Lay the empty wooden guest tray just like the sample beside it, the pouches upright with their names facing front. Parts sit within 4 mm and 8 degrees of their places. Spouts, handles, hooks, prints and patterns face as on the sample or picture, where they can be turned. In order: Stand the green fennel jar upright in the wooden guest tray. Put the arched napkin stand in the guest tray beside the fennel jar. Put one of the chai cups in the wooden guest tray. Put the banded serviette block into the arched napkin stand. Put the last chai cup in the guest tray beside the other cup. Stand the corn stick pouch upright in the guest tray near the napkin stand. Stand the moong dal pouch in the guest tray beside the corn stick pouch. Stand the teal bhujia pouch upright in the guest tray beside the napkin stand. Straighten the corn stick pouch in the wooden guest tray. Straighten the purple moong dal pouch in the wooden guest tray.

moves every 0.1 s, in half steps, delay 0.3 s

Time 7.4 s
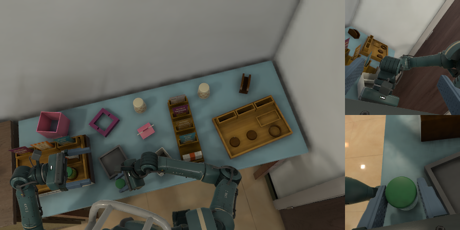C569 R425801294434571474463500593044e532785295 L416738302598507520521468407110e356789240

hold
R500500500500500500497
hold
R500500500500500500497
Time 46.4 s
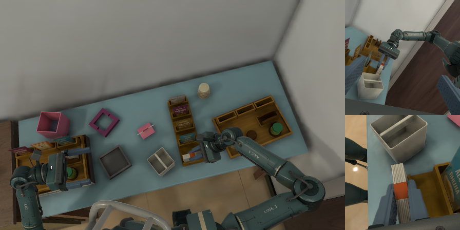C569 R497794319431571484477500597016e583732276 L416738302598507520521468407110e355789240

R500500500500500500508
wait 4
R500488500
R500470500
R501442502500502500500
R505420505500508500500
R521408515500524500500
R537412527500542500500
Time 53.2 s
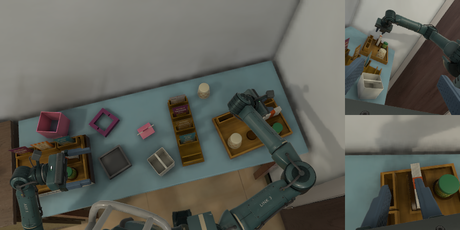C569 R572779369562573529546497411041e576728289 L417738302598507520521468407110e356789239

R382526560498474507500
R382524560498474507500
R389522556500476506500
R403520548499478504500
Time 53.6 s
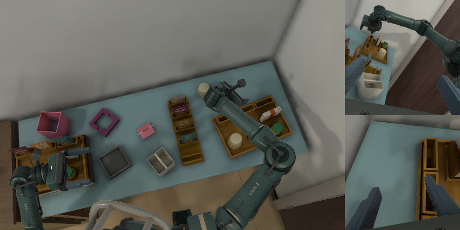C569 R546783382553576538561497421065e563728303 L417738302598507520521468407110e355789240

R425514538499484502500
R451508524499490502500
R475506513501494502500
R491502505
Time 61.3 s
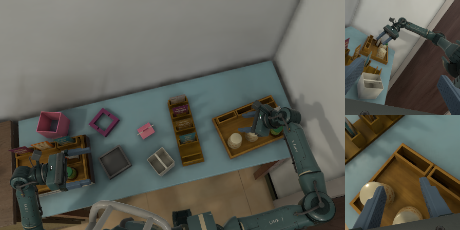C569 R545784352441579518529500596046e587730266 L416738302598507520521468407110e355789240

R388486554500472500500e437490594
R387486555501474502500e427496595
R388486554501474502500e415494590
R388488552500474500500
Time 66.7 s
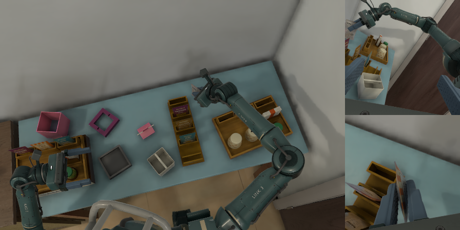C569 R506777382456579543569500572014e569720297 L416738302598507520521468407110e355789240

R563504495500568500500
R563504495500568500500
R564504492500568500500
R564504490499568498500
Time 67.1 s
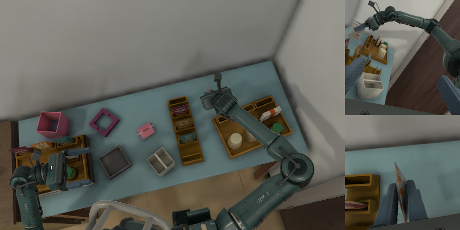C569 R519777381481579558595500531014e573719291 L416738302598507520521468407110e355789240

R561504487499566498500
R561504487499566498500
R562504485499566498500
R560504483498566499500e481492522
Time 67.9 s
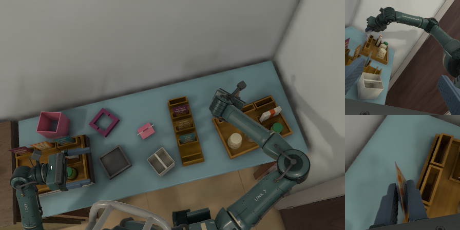C569 R546779376539579546577498437014e571718294 L416738302598507520521468407110e355789240

R532502487498540499500
R519502493500524500500
R510500497500510500500
hold
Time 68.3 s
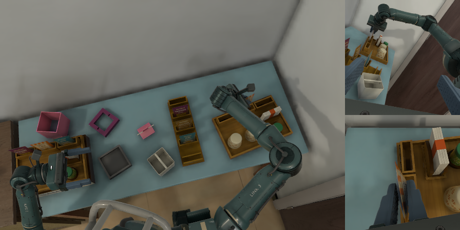C569 R556780372555579526547496412014e567718299 L416738302598507520521468407110e355789240

R500500500500500500500
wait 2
R498504501502500499500
R499510502
R499518502
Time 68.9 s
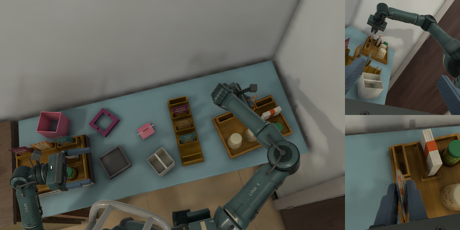C569 R558780371558579519536496407014e566718300 L416738302598507520521468407110e355789240

R501524502
R500526500
R500526500
R500528500
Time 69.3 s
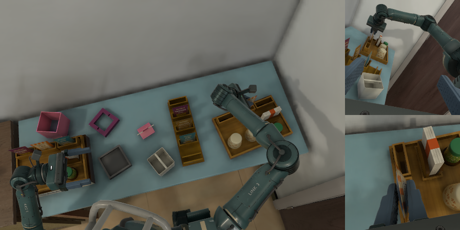C569 R558782372558579520536497407014e565719300 L416738302598507520521468407110e355789240

R500526500
R498522501
R500516500
R500510500
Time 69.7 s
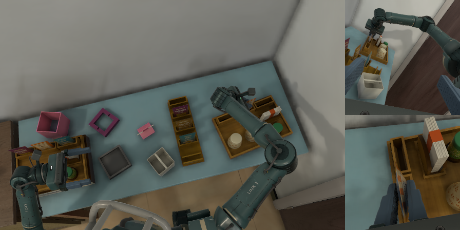C569 R558788372558579520536497407014e565721301 L416738302598507520521468407110e355789240

R500506500
hold
hold
R501502502500502500515
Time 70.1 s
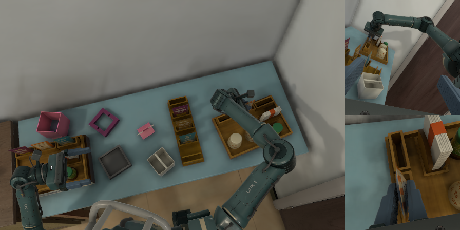C569 R558792372558579520536496407014e564722302 L416738302598507520521468407110e355789240

hold
hold
hold
hold
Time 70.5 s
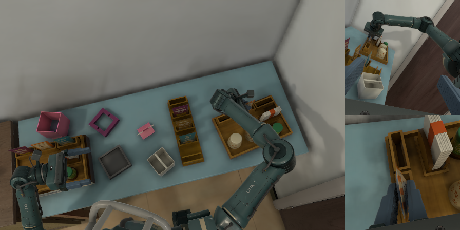C569 R558792372559579520536496407015e564722302 L416738302598507520521468407110e355789240

hold
R500494500
R499482498
R499460498e504478493
R500434500
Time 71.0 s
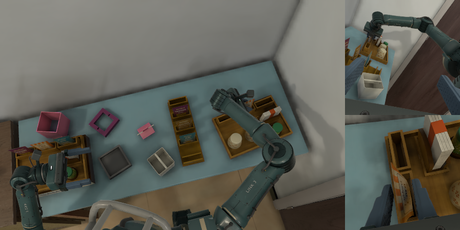C569 R558792372559579519535497407029e564722302 L416738302598507520521468407110e355789240

R479428500501500502504
R445442497501502502500
R416464497502506499500
R399484497502506499500
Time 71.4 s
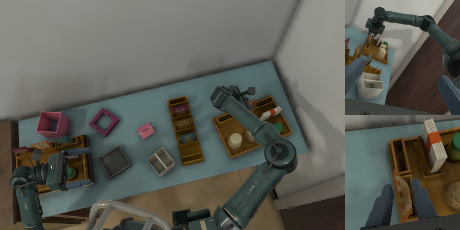C569 R558784372559579520536497407029e565718301 L416738302598507520521468407110e355789240

R396498498500506500500
R395502496500506500500
R395504496502506499500e426492541
R397502496502506501500
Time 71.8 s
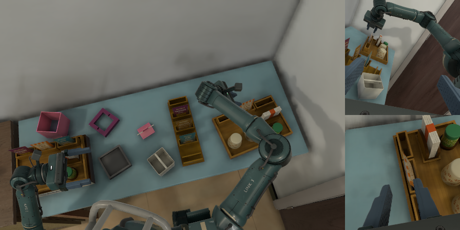C569 R545775371559579519533498406033e558715306 L416738302598507520521468407110e355789240

R397502496501506502500
R397504496501506502500
R399504497502506501500
R408502497502506499500
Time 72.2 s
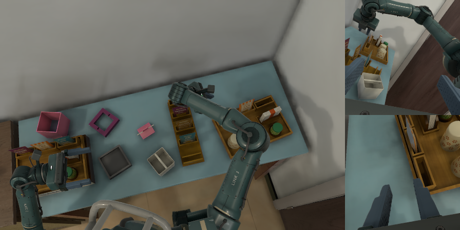C569 R519775370559579517529499404033e543714315 L416738302598507520521468407110e355789240

R427500498
R451502497501502502500
R475502499
hold
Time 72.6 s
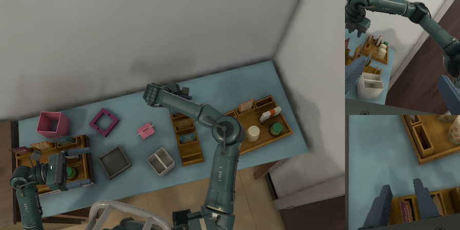C569 R498776369560579515524500403033e525715320 L416738302598507520521468407110e355789240

hold
hold
R500512500499502498497
R499526502499502498496
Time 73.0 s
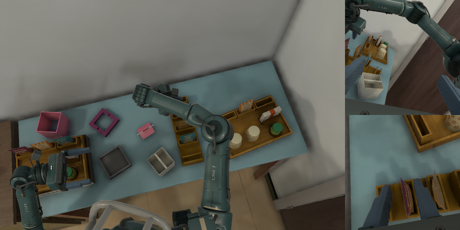C569 R491776369560579514523500403033e519716321 L416738302598507520521468407110e355789240

R499542502
R498552501500500500497
R499554498
R500548500500500500497
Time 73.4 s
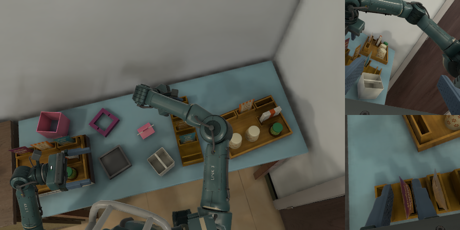C569 R491779369560579513522500402029e518718322 L416738302598507520521468407110e355789240

R500538500
R500526500500500500497
R500512500
hold
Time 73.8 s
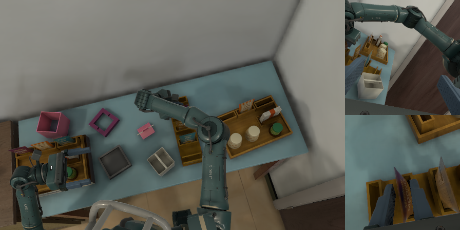C569 R490790369560579513522500402023e517724322 L416738302598507520521468407110e355789240

hold
R500500500500500500497
R500500500500500500496
hold
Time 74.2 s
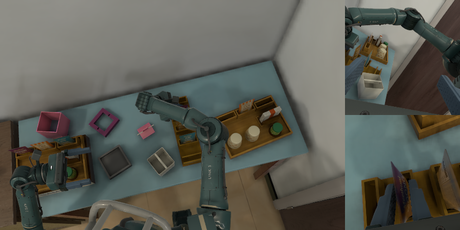C569 R491793369560579513522500402020e516726322 L416738302598507520521468407110e355789240

R500500500500500500497
hold
hold
hold
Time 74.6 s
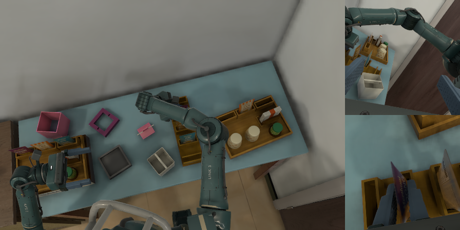C569 R491793369560579513522500402016e516726322 L416738302598507520521468407110e355789240

hold
R500486500
R500470500
R500442500
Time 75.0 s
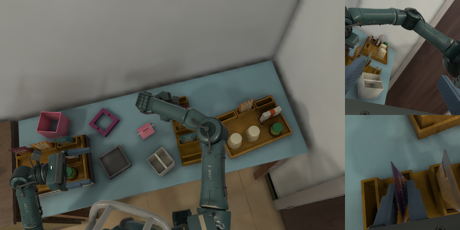C569 R491793369561579513522500402014e516726322 L416738302598507520521468407110e355789240

R508424500e517454493
R545434496500496500500e549452488
R582462489498492501500
R603488488496492501500
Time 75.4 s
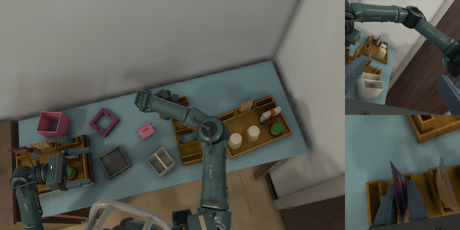C569 R491787369560579513522500402014e517722322 L416738302598507520521468407110e355789240

R607502489496492499500
R607508489498490499500
R606510487498490499500
R603510488498490499500
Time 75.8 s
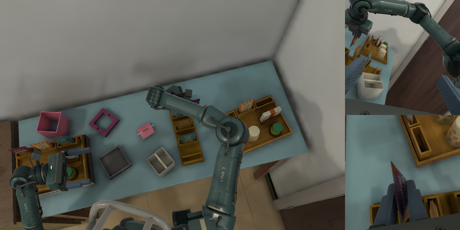C569 R505777367559579515526499404014e533715318 L417738302598507520521468407110e355789240

R591510491498492499500
R564508492498494501500
R540504495
R518500499
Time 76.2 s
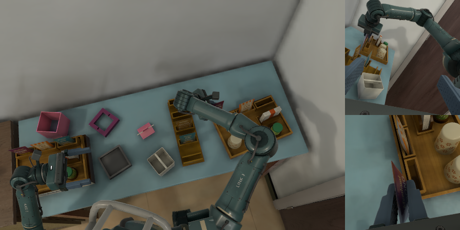C569 R528779365559579518534497406014e553715310 L416738302598507520521468407110e355789240

R506500500499500498500e498494501
R500500500
hold
hold
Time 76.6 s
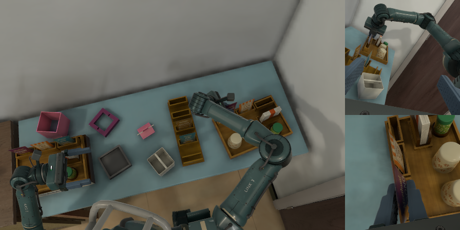C569 R538780364558579519536496407014e560717304 L416738302598507520521468407110e355789240

R498506501
R496512501502500499500
R499518502
R500524500
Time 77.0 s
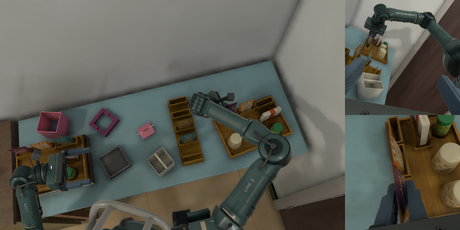C569 R538780364558579519536496407014e560716305 L416738302598507520521468407110e355789240

R500526500
R500526500
R500526500
R500526500
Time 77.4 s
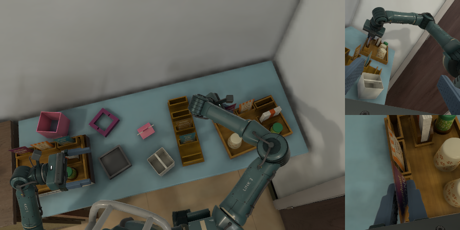C569 R538785364558579520536497407014e559717305 L416738302598507520521468407110e355789240

R500522500
R500516500
R500510500
R500508500
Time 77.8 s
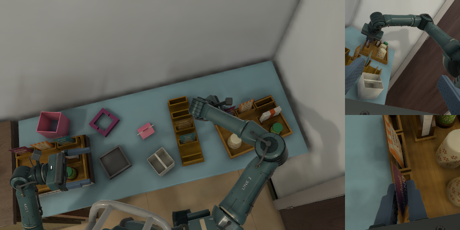C569 R538791364558579520536497407014e558720306 L416738302598507520521468407110e355789240

hold
hold
R499502502500500500515
hold
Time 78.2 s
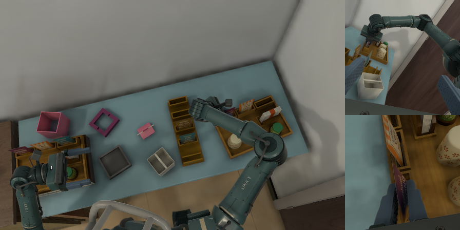C569 R538792364559579520536497407014e558721307 L416738302598507520521468407110e355789240

hold
hold
R500496500
R502486499
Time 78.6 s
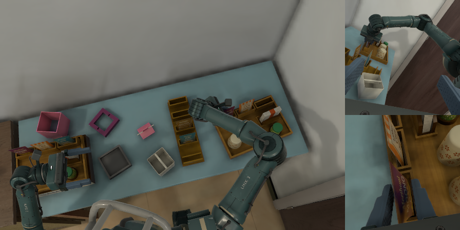C569 R538793364559579520536496407029e557721307 L416738302598507520521468407110e355789240

R501470498
R499444498
R493426496501500502504e507464488
R465434479499504504500e495468497
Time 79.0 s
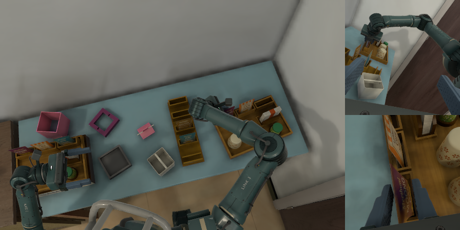C569 R538791364559579520536497407029e558720307 L416738302598507520521468407110e355789240

R432454459498506507500e485478506
R413478448498508509500e472490518
R408494445500510508500e467490522
R407504443498510509500
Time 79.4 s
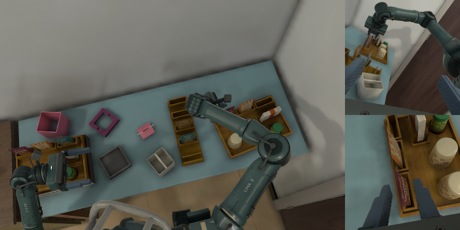C569 R533777361557580519535497406033e559715305 L417738302598507520521468407110e355789240

R407506443499510511500
R412504446499510511500
R422502451498508509500
R443502466500506506500e461486515
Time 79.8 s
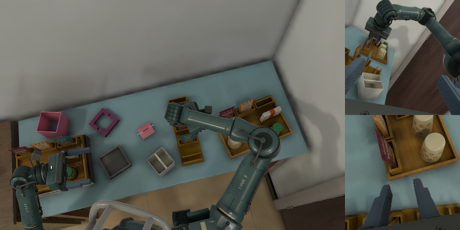C569 R513776348553584515529499404033e552712309 L416738302598507520521468407110e355789240

R465502481e471472506
R485500490499502502500e484478500
Re496492499
hold
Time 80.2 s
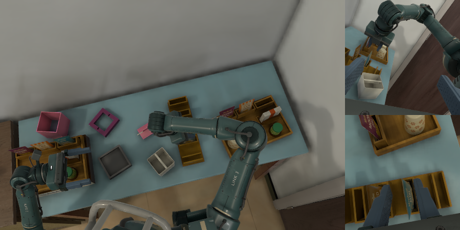C569 R498776339549586512524501403033e543711314 L416738302598507520521468407110e355789240

hold
R500512500500500500497
R498526501500502500496
R500542500
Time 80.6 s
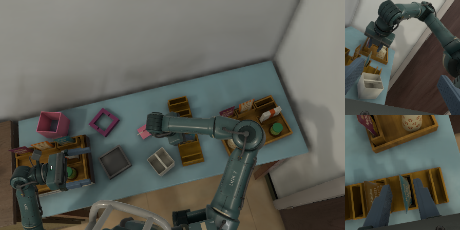C569 R497776338548587511523500403033e541708314 L416738302598507520521468407110e355789240

R500552500502500499497
R499554498
R500548500500500500497
R500536500
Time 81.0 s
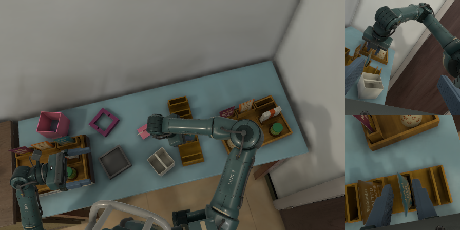C569 R497781339548587511522500402029e540711315 L416738302598507520521468407110e355789240

R500526500500500500497
R500512500
hold
hold
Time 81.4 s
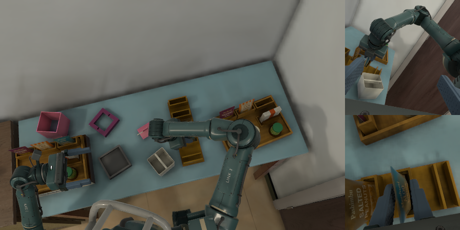C569 R497792338549587511522500402020e538716317 L416738302598507520521468407110e355789240

R500500500500500500497
R500500500500500500496
hold
R500500500500500500497
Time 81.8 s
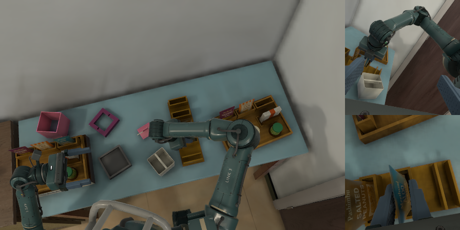C569 R497793338549587511522500403017e538717317 L416738302598507520521468407110e355789240

hold
hold
hold
hold
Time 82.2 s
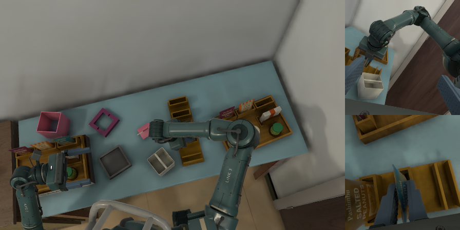C569 R497793338549587511522500403014e538717317 L416738302598507520521468407110e355789240

R500486500
R500470500
R501442502
R507420504
R541418522498498501500
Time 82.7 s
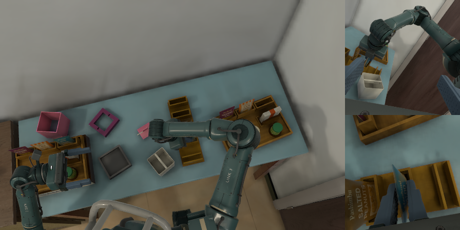C569 R497791338549587511522500403014e538717317 L416738302598507520521468407110e355789240

R580430540498496499500e562470462
R604448552498496499500
R611462554499494498500
R613470555499494498500
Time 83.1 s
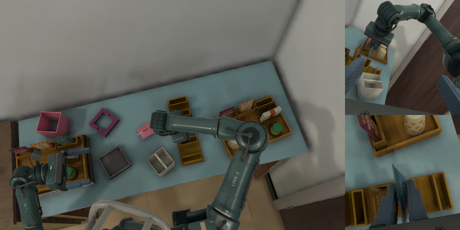C569 R503775342548587511523500403014e544710313 L416738302598507520521468407110e355789240

R613470555499494498500
R611470556498494499500
R612468558498494499500e531500470
R612468558499494498500e524498475
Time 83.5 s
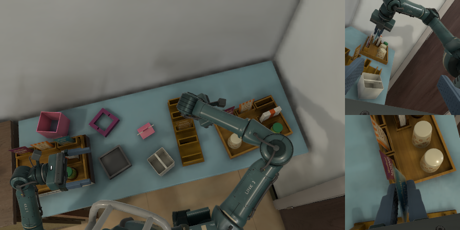C569 R527767353548587512527499404014e559709304 L416738302598507520521468407110e355789240

R613468555499494498500e516500483
R613474555499492498500
R609486557499492498500
R595528550499494498500
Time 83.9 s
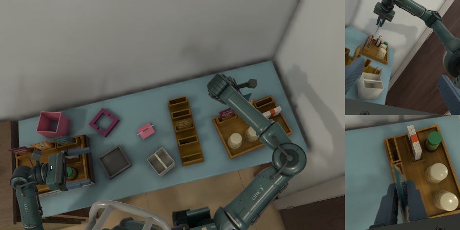C569 R551760366548587513531497405014e566710297 L416738302598507520521468407110e355789240

R573570540501496498500
R544592525
R518592514501498498500
R504570505
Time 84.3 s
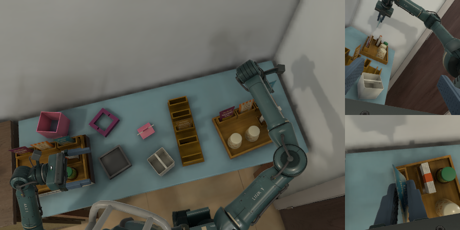C569 R574762377548587514535496407014e567712296 L416738302598507520521468407110e355789240

R499542502
R498520501
hold
hold
